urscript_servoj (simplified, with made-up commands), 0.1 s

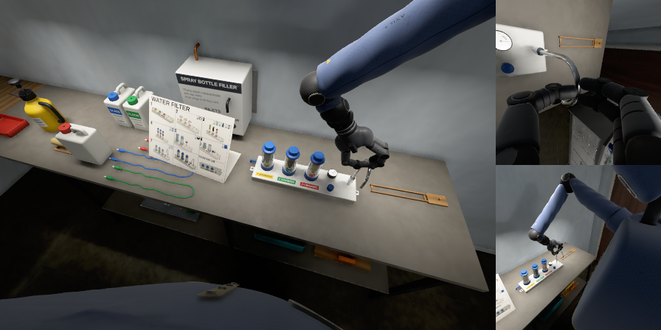R joints 114 7 -142 110 -82 10 -92, 676 -260 241, -1 -68 -73, 0 -73 68, 1, tips 0 -14 159, 15 11 161, -15 10 161. Torso joints 802. Base. Camera 130 17 829, 58 17 -80, 28 -96 0
servoj([1.9924, 0.1284, -2.4701, 1.9152, -1.4277, 0.1808, -1.6122])
rq_move(253)
set_thumb([0.000, -0.014, 0.159])
set_index([0.015, 0.011, 0.161])
set_middle([-0.015, 0.010, 0.161])
set_torso([0.802])
set_base([0.000, 0.000, 0.0000])

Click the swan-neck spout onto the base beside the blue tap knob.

servoj([1.9944, 0.1182, -2.4848, 1.9144, -1.4101, 0.1839, -1.6074])
rq_move(254)
set_thumb([0.000, 0.000, 0.150])
set_index([0.015, -0.001, 0.154])
set_middle([-0.015, -0.001, 0.153])
